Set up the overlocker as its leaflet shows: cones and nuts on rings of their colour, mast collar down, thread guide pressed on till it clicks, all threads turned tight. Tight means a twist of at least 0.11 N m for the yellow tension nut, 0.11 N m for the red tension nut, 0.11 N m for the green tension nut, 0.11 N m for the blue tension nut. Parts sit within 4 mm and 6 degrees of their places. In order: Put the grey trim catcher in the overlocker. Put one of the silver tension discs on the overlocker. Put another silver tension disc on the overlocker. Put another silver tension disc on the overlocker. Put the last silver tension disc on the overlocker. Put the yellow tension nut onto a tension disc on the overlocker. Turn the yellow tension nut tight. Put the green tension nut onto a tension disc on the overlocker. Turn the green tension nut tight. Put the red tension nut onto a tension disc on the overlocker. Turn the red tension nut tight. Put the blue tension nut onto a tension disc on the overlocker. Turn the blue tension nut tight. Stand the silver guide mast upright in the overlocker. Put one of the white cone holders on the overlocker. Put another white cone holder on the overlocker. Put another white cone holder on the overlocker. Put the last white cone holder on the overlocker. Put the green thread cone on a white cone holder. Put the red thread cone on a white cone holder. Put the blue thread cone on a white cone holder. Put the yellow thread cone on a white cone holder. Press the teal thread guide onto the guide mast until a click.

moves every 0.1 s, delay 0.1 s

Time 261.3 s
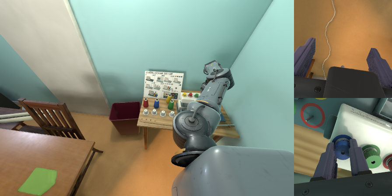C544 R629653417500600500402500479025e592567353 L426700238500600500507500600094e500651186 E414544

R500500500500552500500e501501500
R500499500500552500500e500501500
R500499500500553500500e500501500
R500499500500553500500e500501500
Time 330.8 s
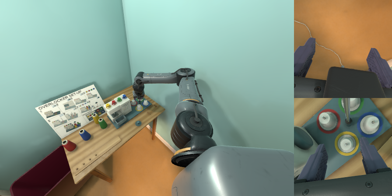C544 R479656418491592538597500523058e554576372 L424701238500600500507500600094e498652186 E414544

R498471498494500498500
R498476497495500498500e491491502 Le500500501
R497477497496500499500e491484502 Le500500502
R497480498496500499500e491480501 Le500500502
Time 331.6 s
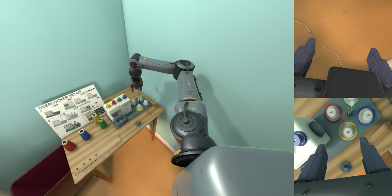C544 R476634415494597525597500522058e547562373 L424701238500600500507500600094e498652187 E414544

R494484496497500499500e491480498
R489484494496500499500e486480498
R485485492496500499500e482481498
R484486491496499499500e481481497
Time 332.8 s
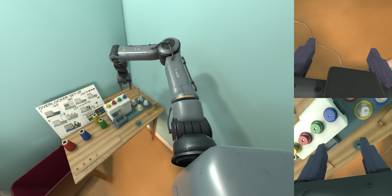C544 R457624404498600509597500523058e524539367 L424701238500600500507500600094e498652187 E414544

hold
hold
B500500502
B500500512
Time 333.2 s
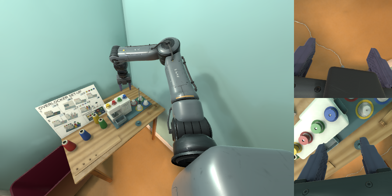C544 R457623404498600509597500523058e524539367 L424701238500600500507500600094e498652186 E414544

B500500528
B500500545
B500500557
B500500563
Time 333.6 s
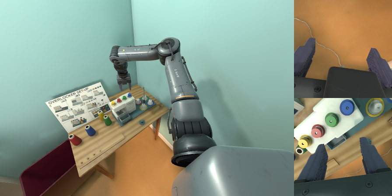C544 R451624399497600508596500528058e516540364 L426701230500600500502500600094e504652182 E414544

B500500564
B500500561
B500500552
B501500538
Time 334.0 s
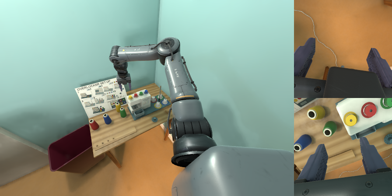C545 R449626392498600509596500527058e515542358 L422704225500600500503500600094e499655176 E414544

B500500521
hold
hold
hold
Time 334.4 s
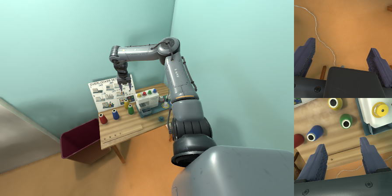C544 R461623403498600509597500524058e528539366 L429701236500600500506500600094e503652185 E414544

hold
hold
hold
hold
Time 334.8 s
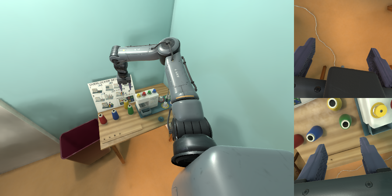C544 R461623403498600509597500524058e528539366 L428701236500600500506500600094e503652185 E414544

R501511500502497501500e504501501
R501523501504494502500
R502536501505491503500
R501545501507489504500
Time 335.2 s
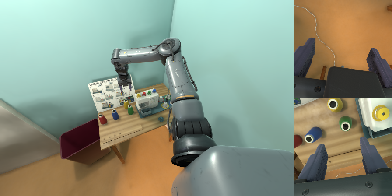C544 R461630403495599512595501530058e531543368 L429701236500600500506500600094e503652185 E414544

R501550501509488505500
R501550501510487504500
R501549501509488504500
R500545501508490503500
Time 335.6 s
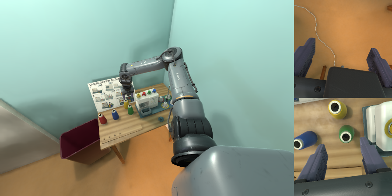C544 R462652403486596523588501547058e536553371 L429701236500600500506500600094e503652185 E414544

R500534501506493502500
R501523501503496501500
R500512501
hold
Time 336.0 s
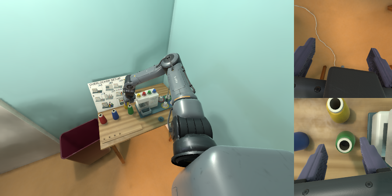C544 R462666404482594528583500555058e536559372 L428701236500600500506500600094e503652185 E414544

hold
R500500500
R500502500
R500510500
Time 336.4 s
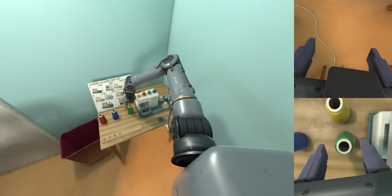C544 R462666404481594528583500555058e536559372 L429701236500600500506500600094e503652185 E414544

R500518499
R500524499
R500524500
R500520500
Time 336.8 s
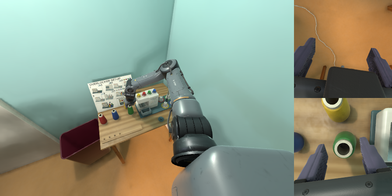C544 R462676404481594528583500555058e536569373 L429701236500600500506500600094e503652185 E414544

R500514500
R500507500
R500502500
hold
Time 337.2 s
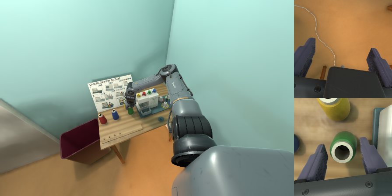C544 R462679404481594528583500555058e536573374 L428701236500600500506500600094e503652185 E414544

R500500500500500500460
R500500500500500500460
R500500500500500500460
hold
R500500500500500500460
R500500500500500500490
